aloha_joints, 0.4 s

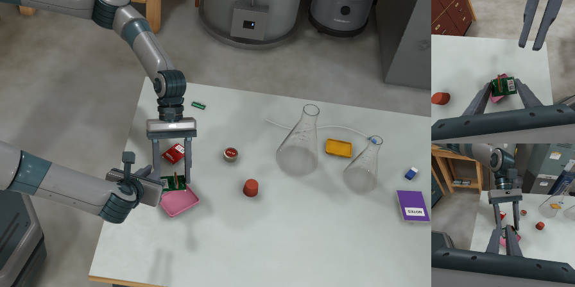R joints 107 15 -147 63 -155 -53 71, 761 -21 180, 0 83 -56, 100 0 0, 14. L joints 76 26 -82 72 92 -53 -23, 792 47 82, 26 -55 -79, -89 -46 2, 69. Torso joints 647. Camera 1098 -900 1369, -14 65 -75, 95 30 9
[1.326, 0.462, -1.424, 1.251, 1.607, -0.926, -0.395, 0.54, 1.862, 0.269, -2.560, 1.096, -2.713, -0.928, 1.236, 0.11, 0.647]

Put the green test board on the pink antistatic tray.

[1.322, 0.441, -1.508, 1.329, 1.289, -0.820, 0.170, 0.46, 1.880, 0.328, -2.575, 1.093, -2.744, -0.992, 1.227, 0.42, 0.646]
